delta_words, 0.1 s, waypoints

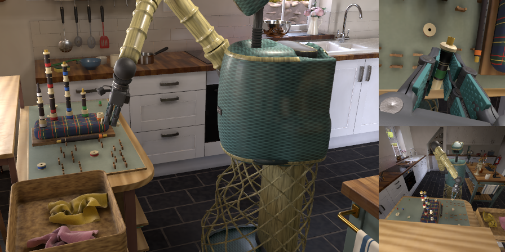R -316 586 1560, -31 95 9, -15 -14 98, 17. Base. Camera 741, 0 36 93, 100 -1 0

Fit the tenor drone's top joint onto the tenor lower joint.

R left 10 up 15 away 15 tipaway 1 cw 3 tipleft 6 close 17 B500500500
